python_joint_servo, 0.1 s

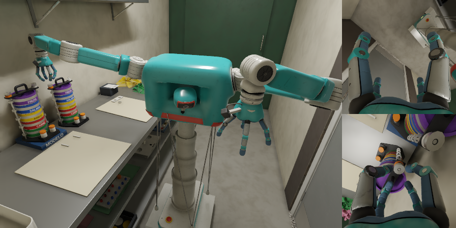R joints 96 76 102 53 -106 -96 0, 122 -820 328, 3 0 -100, -33 -94 -1, 39, tips 0 -26 124, 26 0 123, 0 26 123, -26 0 123. L joints 79 69 -48 110 -76 108 -28, 408 278 340, 0 0 -100, 0 -100 0, 126, tips 0 73 123, 73 0 123, 0 -73 123, -73 0 123. Torso joints 479. Base. Camera 959 226 696, -83 -28 -47, -32 95 0
right.servo_j([1.677, 1.323, 1.773, 0.923, -1.851, -1.674, 0.001])
right.gripper.move(0.039)
right.move_thumb(0.000, -0.026, 0.124)
right.move_index(0.026, 0.000, 0.123)
right.move_middle(0.000, 0.026, 0.123)
right.move_ring(-0.026, 0.000, 0.123)
left.servo_j([1.386, 1.202, -0.845, 1.927, -1.318, 1.886, -0.490])
left.gripper.move(0.126)
left.move_thumb(0.000, 0.073, 0.123)
left.move_index(0.073, 0.000, 0.123)
left.move_middle(0.000, -0.073, 0.123)
left.move_ring(-0.073, 0.000, 0.123)
torso.move(0.479)
base.move(0.000, 0.000, 0.000)

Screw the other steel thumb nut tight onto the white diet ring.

right.servo_j([1.707, 1.323, 1.718, 0.965, -1.851, -1.695, -0.046])
right.move_thumb(0.000, -0.026, 0.123)
right.move_index(0.027, 0.000, 0.123)
right.move_middle(0.000, 0.027, 0.123)
right.move_ring(-0.027, 0.000, 0.123)
base.move(0.000, 0.000, -0.001)
